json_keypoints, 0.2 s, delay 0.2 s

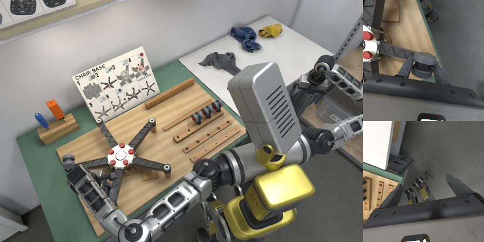R 301 -380 258, 0 0 -100, -57 -82 0, 110. L 162 585 169, -6 -23 -97, -95 30 -1, 49. Base. Camera -231 401 1124, 55 -18 -81, -31 -95 -1
{"right": {"points": [300.9, -379.9, 377.7, 338.0, -326.5, 257.7, 263.4, -433.0, 257.7]}, "left": {"points": [169.7, 612.6, 285.5, 129.1, 595.0, 168.7, 195.1, 574.1, 169.5]}, "base": [0.0, 0.0, 0.000]}

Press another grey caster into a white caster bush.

{"right": {"points": [300.3, -380.3, 377.4, 337.5, -326.8, 257.4, 262.9, -433.3, 257.3]}, "left": {"points": [166.9, 613.7, 281.1, 120.0, 598.3, 163.8, 201.3, 572.6, 165.6]}}
